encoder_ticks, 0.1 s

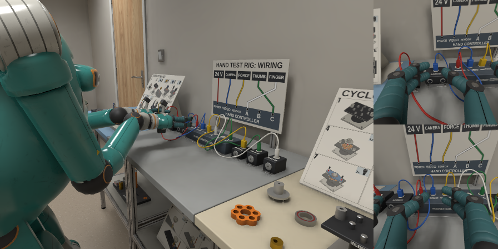R joints 27 -6 -39 91 118 51 -28, 548 53 905, 99 4 -10, 5 -100 2, 24, tips 0 -21 146, 12 20 147, -12 19 147. L joints 16 29 -28 114 -40 -44 149, 546 194 900, 100 -1 -10, -2 -99 -11, 23, tips 0 20 146, 12 -20 146, -12 -19 146. Torso joints 475. Base. Camera 26 -729 1126, 54 80 -25, 83 -56 1
2356,1980,1599,3088,3389,2631,1728,24,0,-21,146,12,20,147,-12,19,147,2228,2376,1725,3346,1594,1550,3747,23,0,20,146,12,-20,146,-12,-19,146,475,0,0,2048

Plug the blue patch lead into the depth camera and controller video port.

2259,2062,1584,3251,3395,2563,1724,23,0,-21,146,12,20,147,-12,20,147,2141,2391,1758,3458,1595,1583,3738,23,0,21,146,12,-20,146,-12,-19,147,475,0,0,2048
